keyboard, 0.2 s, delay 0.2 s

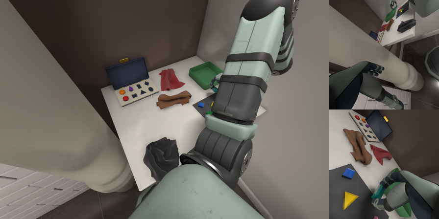R 271 470 467, -1 100 0, -62 -1 78, 35, tips 13 14 104, 20 62 105, 5 62 105, -9 35 51. L -385 387 -156, 0 100 1, -16 1 -99, 81, tips 13 10 103, 18 -89 104, 3 -90 105, -11 -90 102. Base. Head -46 54. Camera 551, 0 81 58, 100 0 0

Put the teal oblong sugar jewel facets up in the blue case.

R> a37 r7 w9 e1 x15
